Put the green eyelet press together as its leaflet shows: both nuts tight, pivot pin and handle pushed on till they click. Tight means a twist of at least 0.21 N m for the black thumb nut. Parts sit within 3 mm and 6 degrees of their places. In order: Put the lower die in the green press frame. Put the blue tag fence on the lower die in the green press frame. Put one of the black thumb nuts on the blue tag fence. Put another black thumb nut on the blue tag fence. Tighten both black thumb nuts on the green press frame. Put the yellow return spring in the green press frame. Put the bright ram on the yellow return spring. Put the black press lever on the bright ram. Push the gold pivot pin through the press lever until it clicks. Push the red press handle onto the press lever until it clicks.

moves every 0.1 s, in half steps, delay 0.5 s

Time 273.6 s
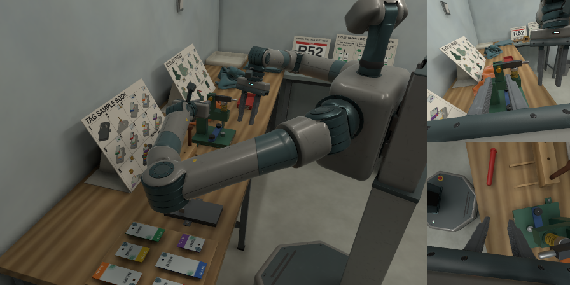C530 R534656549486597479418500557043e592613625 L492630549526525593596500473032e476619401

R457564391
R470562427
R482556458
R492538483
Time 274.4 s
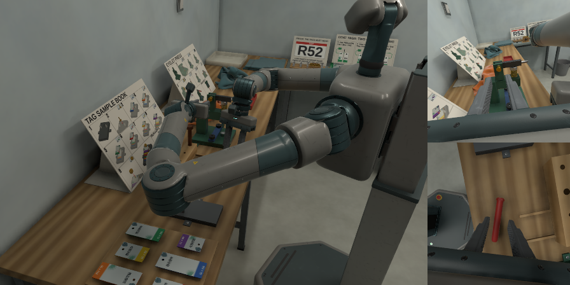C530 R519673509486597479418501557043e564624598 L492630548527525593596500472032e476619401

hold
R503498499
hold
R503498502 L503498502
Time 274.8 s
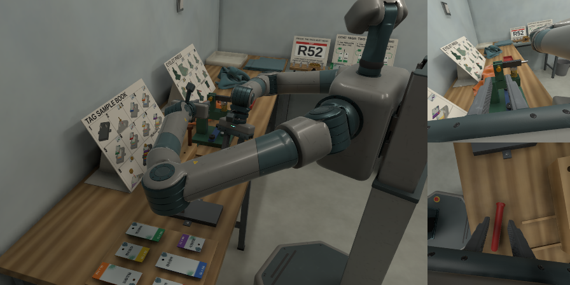C530 R518677508485597479418500557043e564626597 L492630549527525593596500472032e476619401

R505498503
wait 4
R501508498
R501516498
R500530496
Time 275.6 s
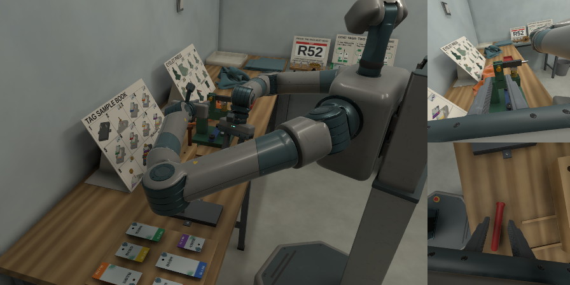C530 R518677508485597479418500557043e565626597 L492630549527525593596500472032e476619401

R499540494
R499540494
R498534496
R499522497
R501512498500500500460
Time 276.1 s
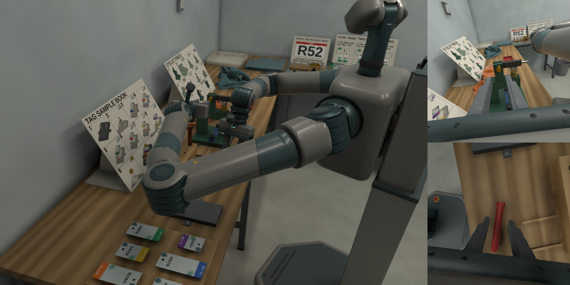C530 R518679508485597479418500557043e565627597 L492630549527525593596500472032e476619401

R503504499500500500460
R502500501500500500465
hold
R502496501
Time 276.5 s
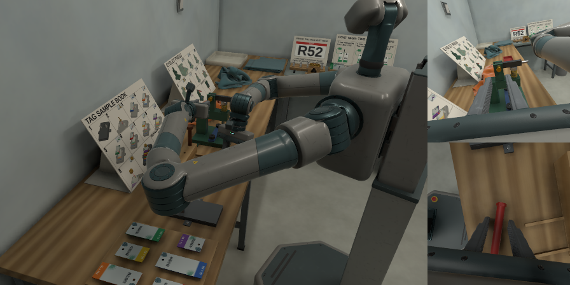C530 R517685507485597479418500557043e565631596 L492630549527525593596500472032e476619401

R502482501
R504464505500502500500
R512440522500514500500
R524420545500528500500
R537410577500546500500
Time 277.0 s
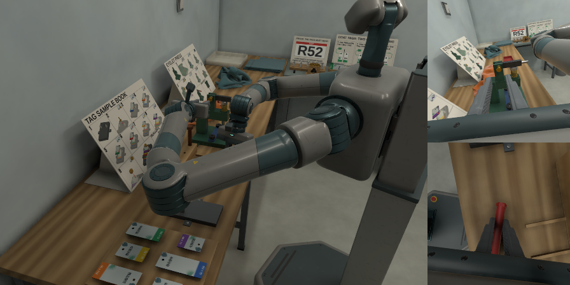C530 R517685507486597479418500557019e565631596 L492630549527525593596500472032e476619401

R548408601500560500500
R553408618500570500500
R557410623500574500500
R560410627500576500500
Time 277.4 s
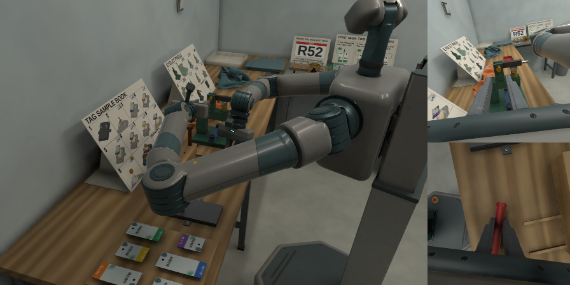C530 R518678509484597480421500562019e566627598 L492630549527525593596500472032e476619401

R560410627501576498500
R561410628501576498500e578424575
R561410628501576498500e587396576
R561410628501576498500e594392573
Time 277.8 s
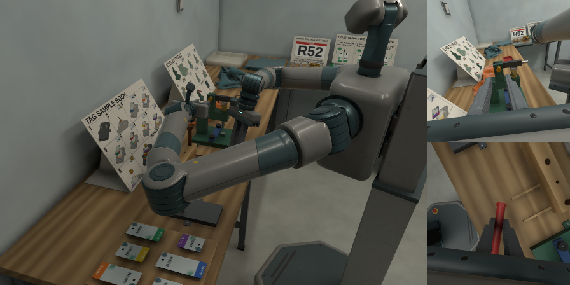C530 R525665525478596485446500584019e574620610 L492630549527525593596500472032e476619401

R561412625501576498500e599384564
R551422615501568498500e595394552
R538434597500556500500e581414537
R517458567500538500500
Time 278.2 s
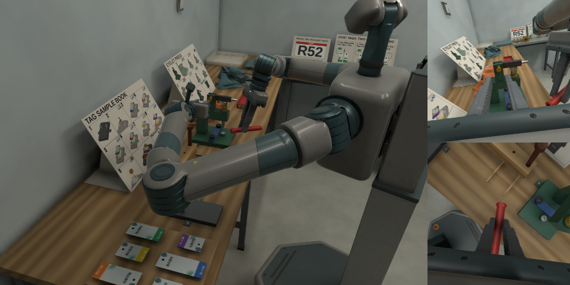C530 R534651544474596495482500598019e586609621 L492630549527525593596500472032e476619401

R498480541
R490494520
hold
hold
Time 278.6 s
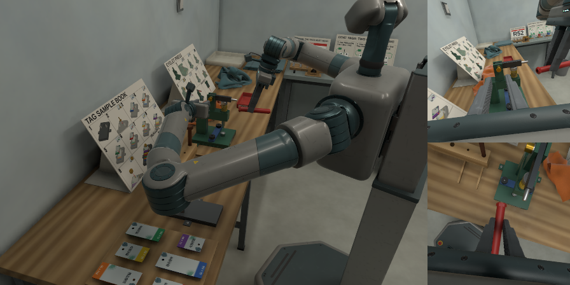C530 R542639562474597505519500598019e600593630 L492630549527525593596500472032e476619401

hold
hold
hold
R497500501
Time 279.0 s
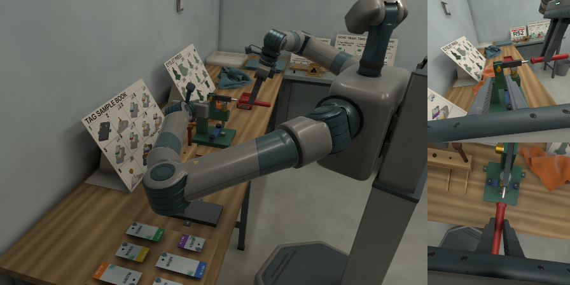C530 R541637567475597507528500596019e603590632 L492630549527525593596500472032e476619401

R492500502
R489500503
R488500504
R489498503
R491498504
hold
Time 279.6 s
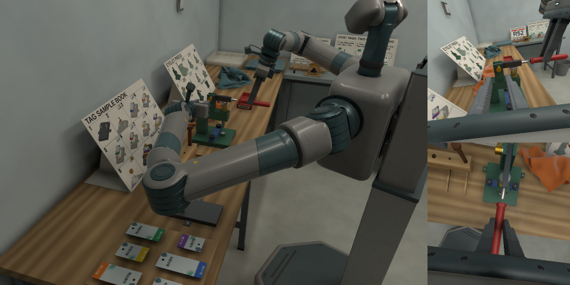C530 R540637568475597507528500596019e603590632 L492630549527525593596500472032e476619401

R497498501
hold
hold
hold
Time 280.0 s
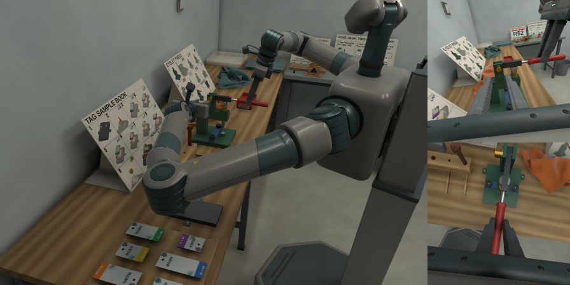C530 R538637568475597507528500596019e602591631 L492630549527525593596500472032e476619401

R493498503
R484498507
R476498508
R473498509
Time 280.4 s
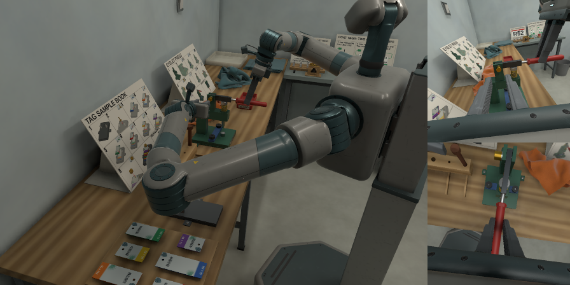C530 R537637568475597507528500596019e602591631 L492630549527525593596500472032e476619401

R474498507502502501500
R478498505
R485498505
hold
hold
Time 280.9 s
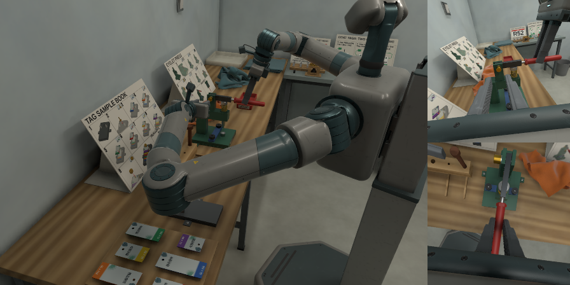C530 R534637569475597507528500596019e601591631 L492630549527525593596500472032e476619401

hold
R494498501
R500500500
R504500498
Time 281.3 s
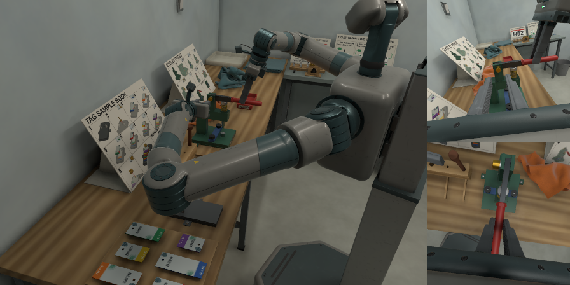C530 R533637570476597508528500596019e599591630 L493630549527525593596500472032e476619401

R508500498
hold
hold
hold
hold
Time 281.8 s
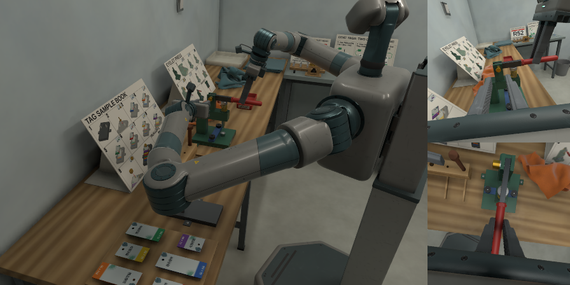C530 R533637570476597508528500596019e599591630 L492630549527525593596500472032e476619401

R503498499
R500498500
hold
R500498500499500502515
hold
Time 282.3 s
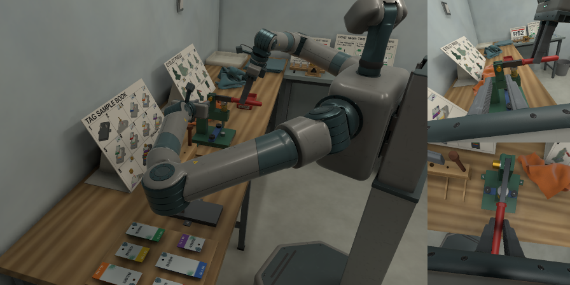C530 R533637570475596508529500596019e600591630 L492630549527525593596500472032e476619401

hold
hold
R504494500
R508478498
R514456500
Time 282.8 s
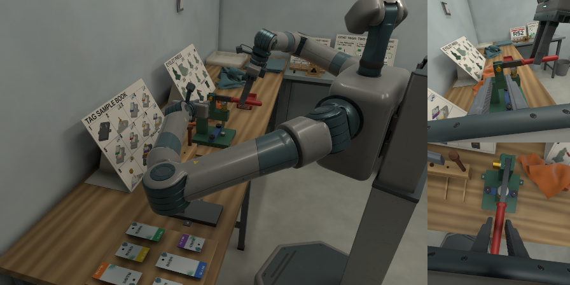C530 R533637570475596508529500596034e600591630 L492630549527525593596500472032e476619401

R526432514
R540418537
R554416572
R562428598e611462537
R558442603e620460535
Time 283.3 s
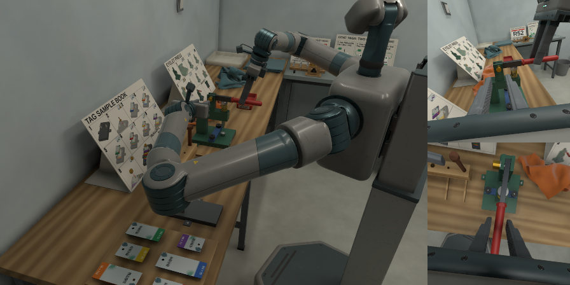C530 R533636570474596507529500596034e600590630 L492630549527525593596500472032e476619401

R550458590e603464524
R534472559
hold
hold
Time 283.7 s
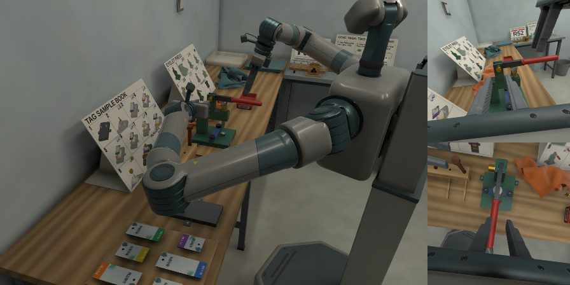C530 R538625576474596507529500596034e610584634 L492630549527525593596500472032e476619401

hold
hold
hold
hold
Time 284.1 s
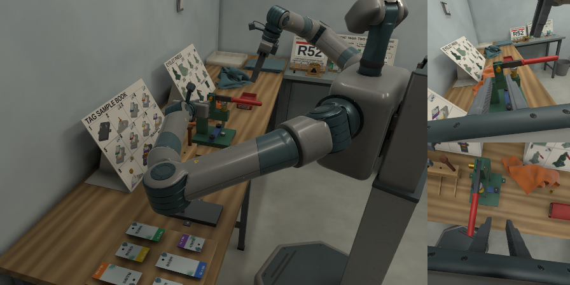C530 R545618589474596507528501596034e624579637 L492630549527525593596500472032e476619401

hold
hold
hold
hold
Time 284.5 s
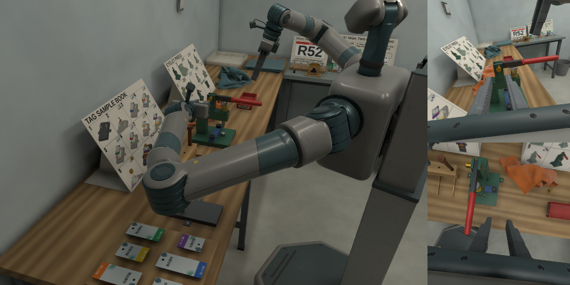C530 R546618589474596507528500596034e624579637 L492630549527525593596500472032e476619401

hold
hold
hold
hold
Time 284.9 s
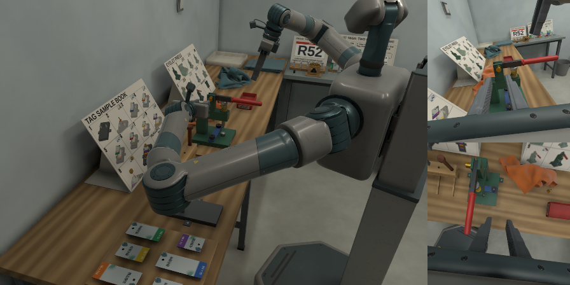C530 R546618590474596507529500596034e624579637 L492630549527525593596500472032e476619401

hold
hold
hold
hold
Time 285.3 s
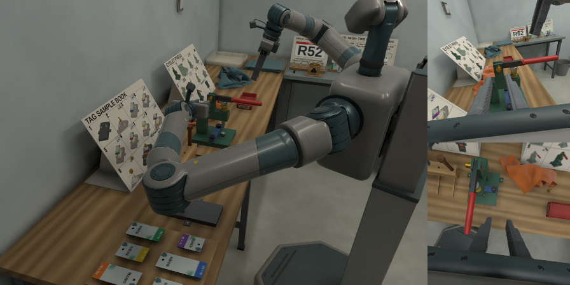C530 R546618589474596507529500596034e624579637 L492630549527525593596500472032e476619401

done
